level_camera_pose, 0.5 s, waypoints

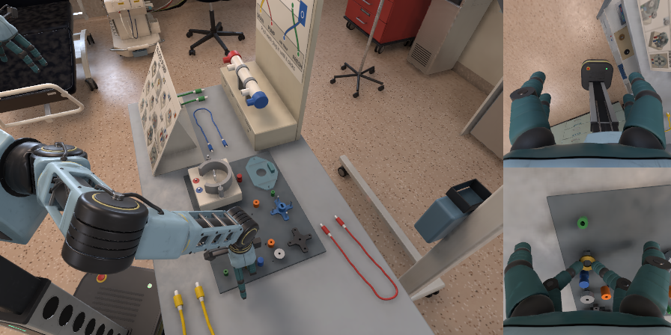R -30 815 315, 0 100 0, -30 0 95, 112, tips 19 -82 123, 19 83 123, -19 14 130, -19 -14 130. L -694 492 802, 0 100 0, 99 0 -16, 112, tips 19 66 131, 19 -66 131, -19 -66 131, -19 66 131. Base. Camera 848, 0 78 63, 100 0 0
R492704329500600500470500595112t500500500i500500500m500500500r500500500 L326623450500600500599500484112t500500500i500500500m500500500r500500500 B500500500

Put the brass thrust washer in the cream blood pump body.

R489693338500600500451500587112m500487495r500513495
